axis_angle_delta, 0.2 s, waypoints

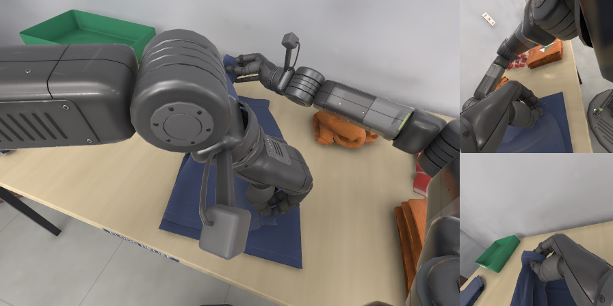R 670 -312 115, 56 76 -32, 80 -59 0, 0, tips 17 46 121, 24 59 126, 5 56 124, -12 52 122, -27 54 109. L 257 -173 148, 0 0 -100, 27 96 0, 0, tips 17 -46 122, 20 -59 127, 4 -53 124, -12 -49 122, -28 -51 109. Base. Head -26 41. Camera 156 -39 449, 55 -33 -77, -43 -90 8

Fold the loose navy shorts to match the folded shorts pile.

right position: -0.6 -1.1 -0.8; rotation: 0.19 -0.75 -0.63 0.7; thumb: 0.2 2.0 -1.1; index: -0.3 -1.8 -0.8; middle: 0.0 -0.6 -0.3; ring: 0.0 0.0 0.0; little: 0.0 0.1 0.0
left position: -1.4 -1.4 -2.7; rotation: 0.06 -0.02 -1.00 1.5; thumb: 0.2 -2.3 -1.2; index: 0.0 2.2 -0.9; middle: 0.0 0.5 -0.3; ring: 0.0 0.0 0.0; little: 0.0 0.0 0.0
base: 0.0 0.0 0.0
